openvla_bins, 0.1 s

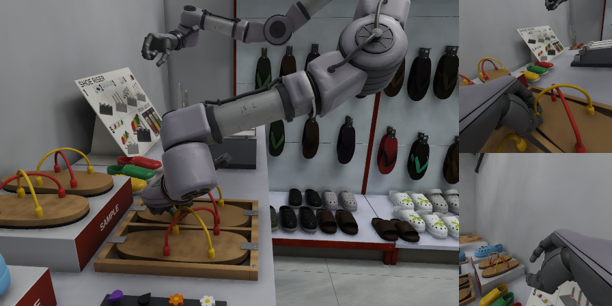R -239 -292 1036, -7 88 -46, -82 -32 -48, 11, tips 15 28 124, 22 65 125, 5 43 74, -11 40 66, -27 38 59. L -103 120 691, 12 72 69, 75 38 -54, 3, tips 15 -38 123, 21 -55 125, 5 -56 125, -12 -43 55, -28 -40 50. Base. Camera 390, 0 -94 -34

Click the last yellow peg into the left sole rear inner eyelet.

128 128 128 128 128 128 28 128 128 128 128 128 128 128 128 128 128 128 128 128 128 128 129 131 129 128 128 128 0 128 128 128 128 128 128 128 128 128 128 128 128 128 128 128 128 128 128
